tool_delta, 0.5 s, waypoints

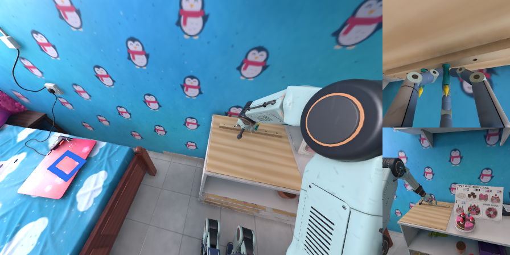R 319 559 487, 33 82 47, -47 -29 83, 16, tips 0 -16 146, 14 8 146, -14 8 146. Base. Camera 615, 0 77 64, 100 0 0

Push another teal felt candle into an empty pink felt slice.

R500500500499500499484t500506499i495497499m506497499 B500500500
